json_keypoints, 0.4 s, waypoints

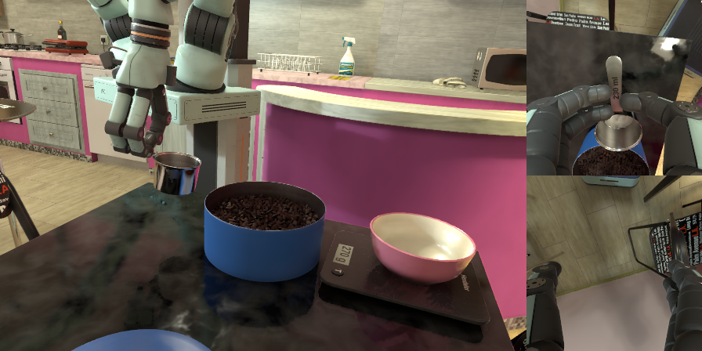R 659 62 977, 0 0 -100, 0 100 0, 152, tips 0 -92 177, 15 90 178, -15 90 178. L 442 503 889, 8 -9 -99, -85 -52 -3, 9, tips 0 18 159, 15 -13 160, -15 -13 160. Camera 760 1061 1074, -71 -62 -33, -67 74 6
{"right": {"points": [658.8, 62.0, 1097.2, 658.8, -24.2, 977.2, 658.9, 148.1, 977.1], "thumb": [0.0, -91.7, 176.7], "index": [15.2, 90.1, 178.2], "middle": [-15.2, 90.1, 178.2]}, "left": {"points": [431.8, 513.5, 1008.3, 429.7, 495.7, 888.8, 454.3, 510.8, 889.6], "thumb": [0.0, 18.4, 158.8], "index": [15.2, -13.0, 160.2], "middle": [-15.2, -12.9, 160.3]}}

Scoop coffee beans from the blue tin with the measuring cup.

{"right": {"points": [658.6, 61.8, 1097.4, 658.7, -24.4, 977.4, 658.8, 147.9, 977.3]}, "left": {"points": [425.8, 528.5, 1021.4, 440.9, 508.9, 903.5, 454.0, 524.0, 904.4], "thumb": [0.0, 15.0, 157.6], "index": [15.2, -10.5, 159.1], "middle": [-15.2, -10.5, 159.1]}}
